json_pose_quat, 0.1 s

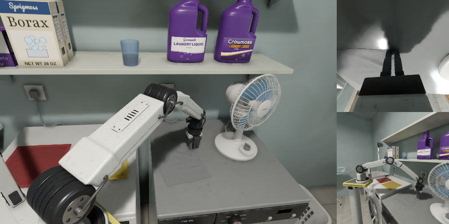R 699 35 13, -1 2 -100, 83 -55 -2, 7. Camera 40 -282 643, 70 50 -52, 60 -80 5
{"arm": {"position": [0.699, 0.035, 0.013], "rotation": [0.011, -0.881, -0.473, 0.002], "gripper": 0.007}}

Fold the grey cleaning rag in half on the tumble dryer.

{"arm": {"position": [0.696, 0.036, 0.011], "rotation": [0.010, -0.881, -0.473, 0.004], "gripper": 0.008}}
